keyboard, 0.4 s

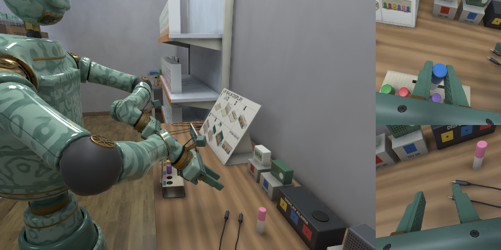R 87 397 600, 78 62 7, 9 1 -100, 42. L -55 340 766, 79 61 8, 10 0 -99, 19. Base. Camera 506, 0 33 94, 100 1 0

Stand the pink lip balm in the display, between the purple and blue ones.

R> d61 s66 L> a10 f27 s65 x4
